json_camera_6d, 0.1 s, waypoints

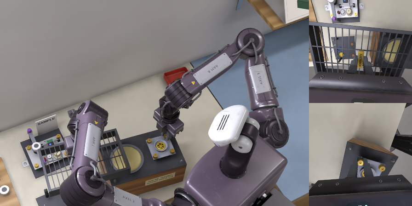R 44 118 1910, -6 57 82, 67 63 -39, 15. L -242 182 1760, -6 58 82, 94 -24 24, 14. Base. Camera 1802, 7 -57 -82
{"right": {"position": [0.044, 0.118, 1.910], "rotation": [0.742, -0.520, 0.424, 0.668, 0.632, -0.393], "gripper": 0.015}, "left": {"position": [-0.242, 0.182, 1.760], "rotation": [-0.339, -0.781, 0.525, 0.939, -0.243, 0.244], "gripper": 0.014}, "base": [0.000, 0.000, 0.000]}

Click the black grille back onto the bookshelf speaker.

{"right": {"position": [0.044, 0.118, 1.910], "rotation": [0.749, -0.513, 0.420, 0.660, 0.638, -0.397], "gripper": 0.025}, "left": {"position": [-0.242, 0.182, 1.759], "rotation": [-0.349, -0.776, 0.526, 0.935, -0.253, 0.247], "gripper": 0.000}, "base": [0.000, 0.000, 0.000]}
